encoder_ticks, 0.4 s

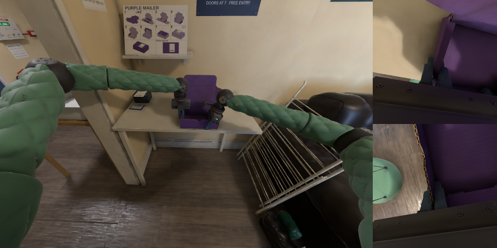R joints 74 44 -77 108 -91 78 -28, 740 -94 19, 1 34 -94, 100 1 1, 3. L joints 102 30 -110 96 99 -76 63, 809 70 38, 0 0 -100, 1 -100 0, 9. Torso joints 530. Base. Camera 143 4 502, 79 4 -62, 5 -100 0
2892,2545,1177,3279,1007,2932,1726,3,3210,2389,798,3135,3175,1188,2765,9,530,0,0,2048

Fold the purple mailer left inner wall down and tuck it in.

2889,2546,1176,3282,1009,2931,1728,0,3232,2393,804,3142,3192,1173,2766,30,528,0,0,2048
